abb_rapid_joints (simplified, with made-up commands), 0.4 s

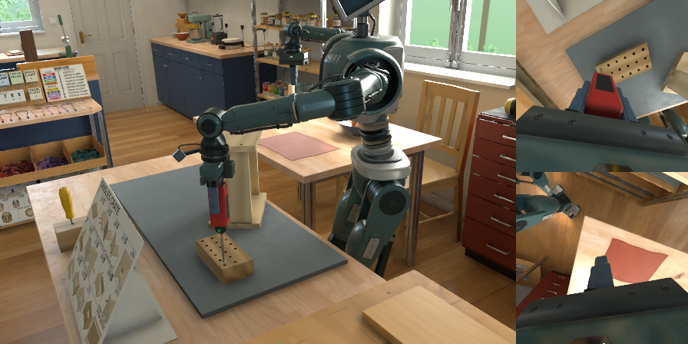R joints 82 114 -63 132 -74 102 -42, 221 -437 350, 0 1 -100, 88 -47 -1, 0. L joints 108 71 -118 84 -83 78 3, 466 476 236, 3 0 -100, -15 -99 0, 42. Torso joints 472. Base. Camera 328 1536 737, 3 -93 -37, -100 -1 -5
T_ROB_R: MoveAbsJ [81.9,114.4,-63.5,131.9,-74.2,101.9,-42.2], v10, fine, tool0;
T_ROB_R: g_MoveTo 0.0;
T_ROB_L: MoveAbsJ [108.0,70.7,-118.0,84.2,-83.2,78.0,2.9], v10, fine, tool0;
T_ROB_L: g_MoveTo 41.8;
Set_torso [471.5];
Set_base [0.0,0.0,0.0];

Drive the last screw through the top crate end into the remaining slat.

T_ROB_R: MoveAbsJ [81.9,114.3,-63.4,131.9,-74.1,102.0,-42.0], v10, fine, tool0;
T_ROB_L: MoveAbsJ [107.7,70.6,-118.2,84.1,-83.3,77.8,2.9], v10, fine, tool0;
T_ROB_L: g_MoveTo 31.9;
